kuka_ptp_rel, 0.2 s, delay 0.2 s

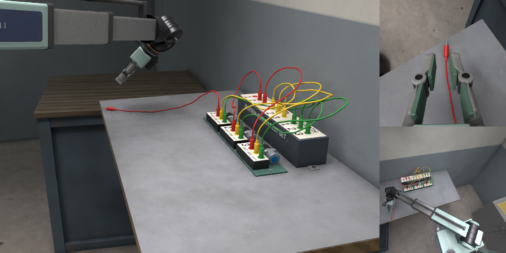R joints -42 82 171 171 42 -98 70, 505 604 118, -61 34 -71, 48 88 0, 19. Torso joints 703. Base. Camera 343 -805 478, 25 90 -35, 96 -27 0

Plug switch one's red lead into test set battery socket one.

PTP_REL {A1 0.17, A2 -1.00, A3 1.2, A4 1.2, A5 0.79, A6 0.50, A7 -0.49}
